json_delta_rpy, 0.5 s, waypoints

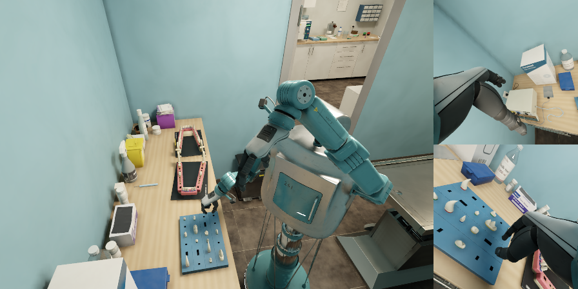R 338 -334 112, 0 -1 -100, 80 -60 0, 11, tips 16 29 124, 15 66 125, 7 43 74. L 485 -5 693, 8 0 -100, -100 0 -8, 96, tips 15 12 123, 21 -106 124, 4 -106 125. Base. Camera 873 234 1108, -59 -56 -58, -69 73 -1

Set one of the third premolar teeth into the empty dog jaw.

{"right": {"position": {"x": 19.7, "y": 71.0, "z": -20.0}, "rotation": {"roll": 0.4, "pitch": 0.0, "yaw": 0.3}, "grip": 0.12, "thumb": {"thumb_x": 0.2, "thumb_y": -0.1, "thumb_z": 0.0}, "index": {"index_x": 0.3, "index_y": 0.0, "index_z": 0.0}, "middle": {"middle_x": 0.0, "middle_y": -0.1, "middle_z": 0.0}}, "left": {"position": {"x": -0.2, "y": -0.3, "z": 0.2}}, "base": {"forward": 0.1, "left": 0.0, "turn_left": 0.0}}
